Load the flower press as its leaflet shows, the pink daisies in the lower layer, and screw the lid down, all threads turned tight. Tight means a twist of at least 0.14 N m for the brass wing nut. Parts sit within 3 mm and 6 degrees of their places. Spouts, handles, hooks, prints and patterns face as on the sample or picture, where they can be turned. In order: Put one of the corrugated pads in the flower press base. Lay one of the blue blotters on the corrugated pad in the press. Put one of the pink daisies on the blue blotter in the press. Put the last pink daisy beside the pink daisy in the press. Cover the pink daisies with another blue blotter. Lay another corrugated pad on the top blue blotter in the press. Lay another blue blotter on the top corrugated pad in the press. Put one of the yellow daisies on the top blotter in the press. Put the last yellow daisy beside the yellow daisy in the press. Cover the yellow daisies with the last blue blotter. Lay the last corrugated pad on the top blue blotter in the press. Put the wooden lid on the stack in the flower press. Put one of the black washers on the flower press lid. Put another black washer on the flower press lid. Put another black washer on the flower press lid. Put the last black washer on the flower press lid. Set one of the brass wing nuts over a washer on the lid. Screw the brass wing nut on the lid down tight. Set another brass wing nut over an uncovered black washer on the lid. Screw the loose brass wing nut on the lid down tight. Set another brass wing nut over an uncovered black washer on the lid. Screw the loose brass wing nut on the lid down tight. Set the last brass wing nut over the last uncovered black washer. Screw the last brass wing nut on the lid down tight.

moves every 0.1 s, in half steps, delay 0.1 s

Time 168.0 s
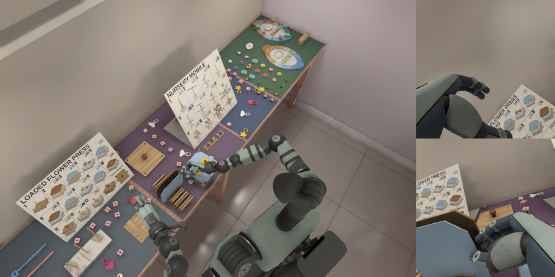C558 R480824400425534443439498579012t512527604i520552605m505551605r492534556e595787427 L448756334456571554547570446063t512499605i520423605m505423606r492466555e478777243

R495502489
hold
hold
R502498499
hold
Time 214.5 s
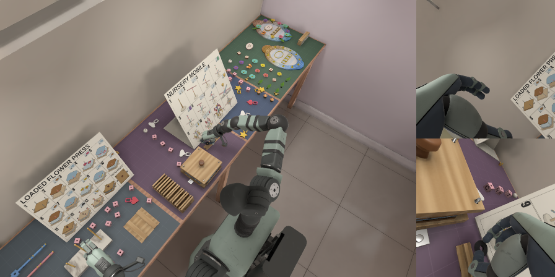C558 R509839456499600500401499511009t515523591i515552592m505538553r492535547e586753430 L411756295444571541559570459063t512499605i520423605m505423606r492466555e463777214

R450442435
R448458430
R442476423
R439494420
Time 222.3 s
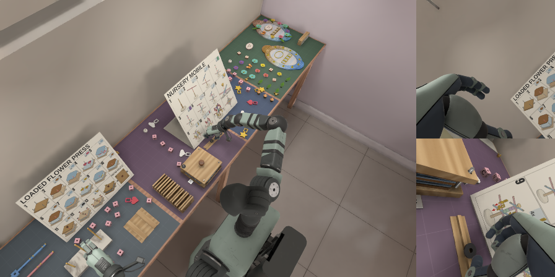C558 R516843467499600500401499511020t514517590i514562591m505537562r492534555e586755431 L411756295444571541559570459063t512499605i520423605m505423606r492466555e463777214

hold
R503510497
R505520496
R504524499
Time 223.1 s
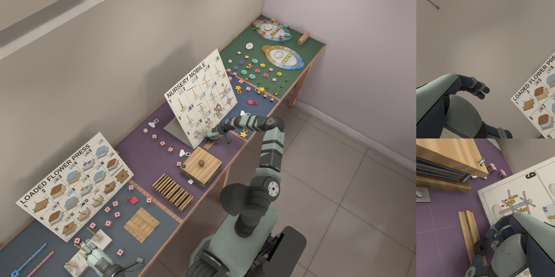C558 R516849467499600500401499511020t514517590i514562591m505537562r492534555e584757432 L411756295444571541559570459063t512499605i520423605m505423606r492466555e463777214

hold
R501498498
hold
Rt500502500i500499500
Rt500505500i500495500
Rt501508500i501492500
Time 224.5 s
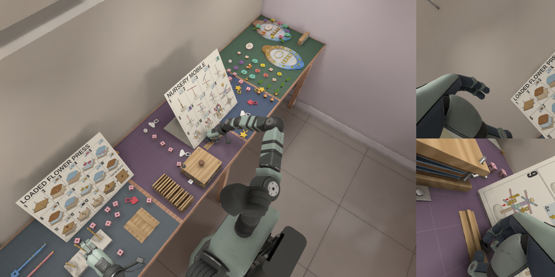C558 R516849467499600500401499511008t514524591i515553592m505536563r492534555e584757432 L411756295444571541559570459063t512499605i520423605m505423606r492466555e463777214

Rt500502499i501496498m500500498r500500499
Rt500503498i501494497m500500497r500500497
Ri501496498m500500497
Rt500501501i499503502m500500502r500500502
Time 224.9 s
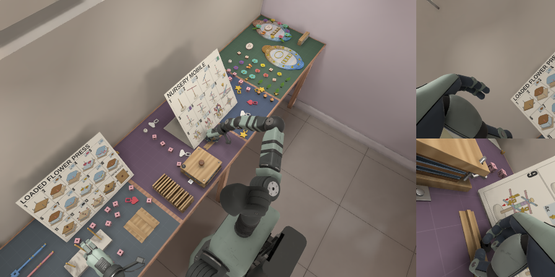C558 R516849467499600500401499511003t515527590i516549590m505536561r492534554e584757432 L411756295444571541559570459063t512499605i520423605m505423606r492466555e463777214

R502494499i499504502m500500502r500500503
R502486499
R501476498m500500501
R501472498
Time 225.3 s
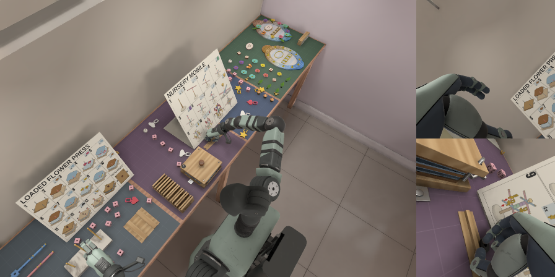C558 R516848467499600500401499511004t515528590i515551591m505536562r492534555e585757431 L411756295444571541559570459063t512499605i520423605m505423606r492466555e463777214

R501474498e513496496
R502482499e510500497
R502490499e504500499
Re498498501
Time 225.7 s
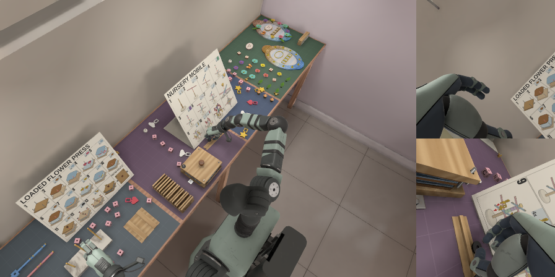C558 R516844467499600500401499511004t515528591i515551591m505536562r492534556e587756431 L411756295444571541559570459063t512499605i520423605m505423606r492466555e463777214

hold
hold
Rt500498500i500502500
Rt500495500i500505500
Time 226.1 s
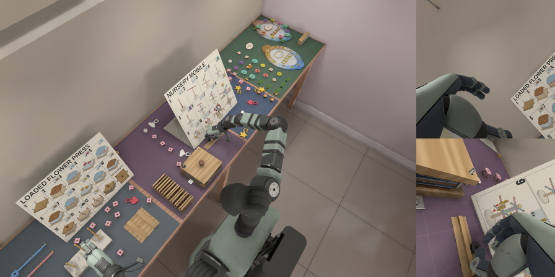C558 R516843467499600500401499511004t515527591i515551591m505536562r492534556e587755431 L411756295444571541559570459063t512499605i520423605m505423606r492466555e463777214

Rt499491501i499508500
Rt499491501i499508500
hold
Rt500497499
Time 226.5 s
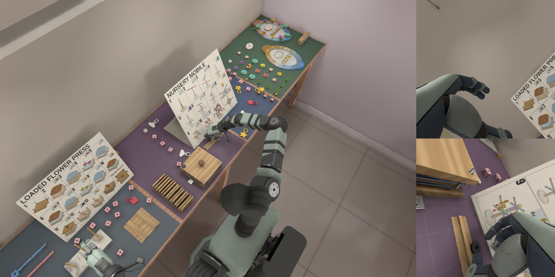C558 R516843467499600500401499511017t514519591i514560592m505536562r492534556e587755431 L411756295444571541559570459063t512499605i520423605m505423606r492466555e463777214

Rt500499499
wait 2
R502498499501492502500
R500500500502482501500
R498500501505470503500
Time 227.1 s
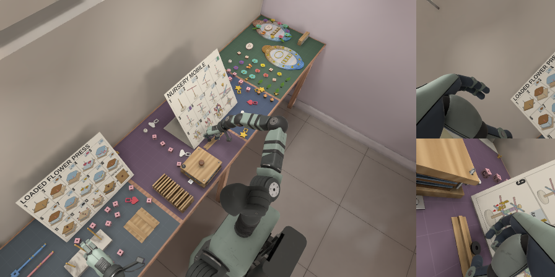C558 R516843467499600500401499510019t514517590i514561592m505536562r492534556e587755431 L411756295444571541559570459063t512499605i520423605m505423606r492466555e463777214

R496500501505462503500
R498502501505456503500
R498500499506454505500
R498500501506454505500
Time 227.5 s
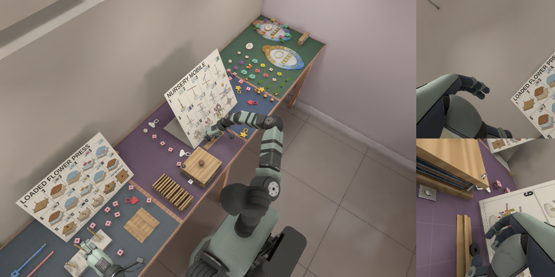C558 R515844467496600503402497483019t514517590i514561592m505536562r492534556e582755432 L411756295444571541559570459063t512499605i520423605m505423606r492466555e463777214

R498500501506454505500
R498502501505454503500
R496502501507454502500
R496500501507456504500
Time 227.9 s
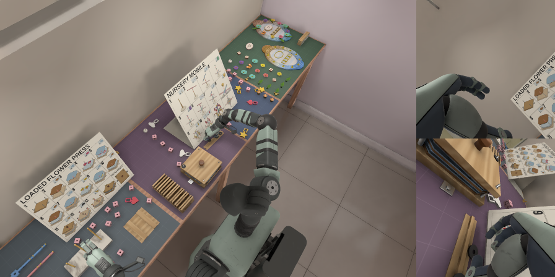C558 R515844468492599506413496450019t514517590i514561592m505536562r492534556e574757433 L411756295444571541559570459063t512499605i520423605m505423606r492466555e463777214

R498500501506456505500
R498500501506454505500
R496500501506454505500
R496502501505454503500
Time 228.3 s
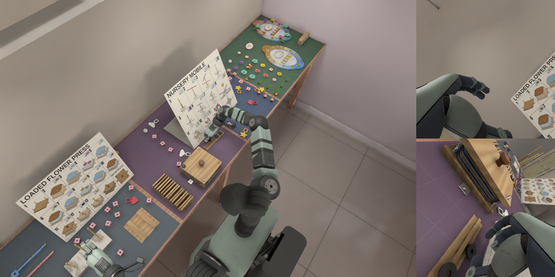C558 R514844468487599507435497424019t514517590i514561592m505536562r492534556e566760434 L411756295444571541559570459063t512499605i520423605m505423606r492466555e463777214

R498502501507458502500
R500500500505468503500
R500498500503478503500
R502500499502488501500
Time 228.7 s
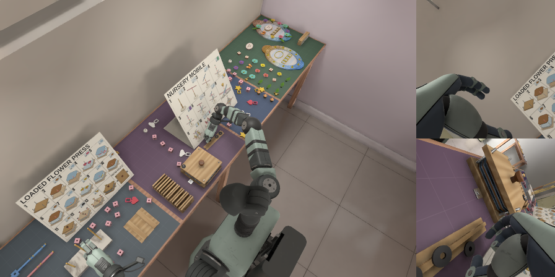C558 R513845469483598507461499408019t514517590i514561592m505536562r492534556e559765434 L410756295444572541559570459063t512499605i520423605m505423606r492466555e463777214

hold
hold
R499498498
R501500498
R501508498
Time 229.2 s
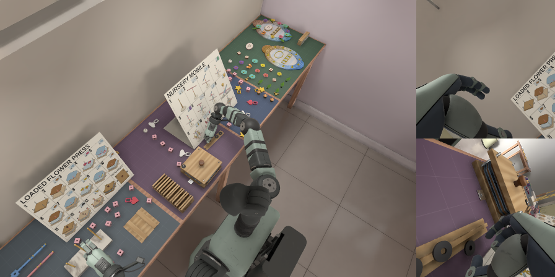C558 R513845469482598507466500406019t514517590i514561592m505536562r492534556e557765434 L411756295444571541559570459063t512499605i520423605m505423606r492466555e463777214

R504518499
R504522499
R503520497
R501514498
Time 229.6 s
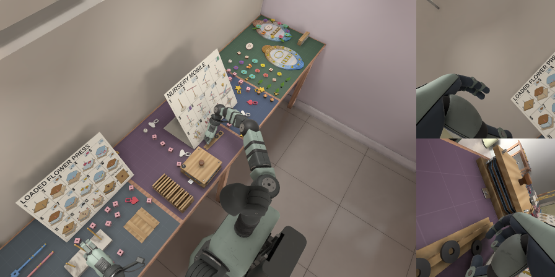C558 R513849469482598507465500406019t514517590i514561592m505536562r492534556e557768434 L411756295444571541559570459063t512499605i520423605m505423606r492466555e463777214

R501508498
hold
hold
R502502499499500498500i500501500
hold
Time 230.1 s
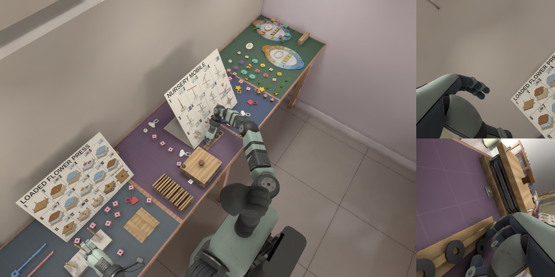C558 R513850469482598507466500406019t514517590i514561591m505536562r492534556e557770434 L411756295444571541559570459063t512499605i520423605m505423606r492466555e463777214

Rt500503500i500497500
Rt501507500i501493501
Rt501510500i501491501
R502500499t500501500i500499500
